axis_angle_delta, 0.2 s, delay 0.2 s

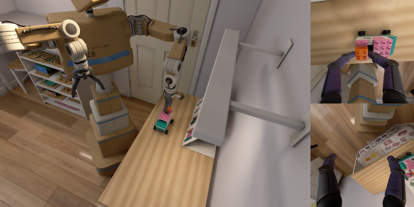R 283 -122 1081, 0 0 -100, 0 100 0, 126, tips 0 -74 146, 0 74 147. L 417 293 904, -1 2 -100, 62 -78 -2, 28, tips 0 21 145, 0 -23 147. Base. Camera 1023 -150 1660, -62 36 -70, 46 89 5

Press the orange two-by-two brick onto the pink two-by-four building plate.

right position: 0.0 0.0 0.0; index: 0.0 0.0 0.0
left position: 0.0 0.0 -0.1; gripper: 4.3; thumb: 0.0 0.9 0.0; index: 0.0 -0.7 0.0
base: 0.0 0.0 0.0
